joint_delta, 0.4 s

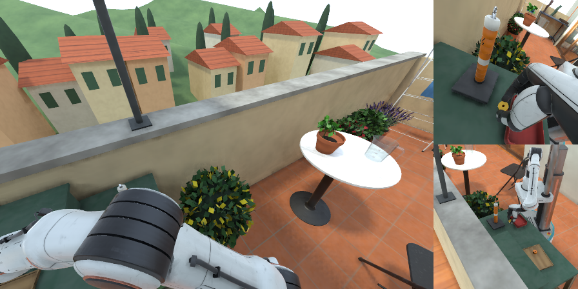R joints -72 35 89 -60 101 130, 355 460 817, 22 6 -97, 26 -96 0, 9, tips 22 46 176, 22 88 178, 9 63 90, -14 59 80, -31 59 73. Torso joints 407. Base. Camera 25 142 1486, 77 -16 -62, -20 -98 0

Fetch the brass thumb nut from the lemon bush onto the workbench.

R545535407516613305491t501512496i501488496m500500499r500502499l501500500 B500500500
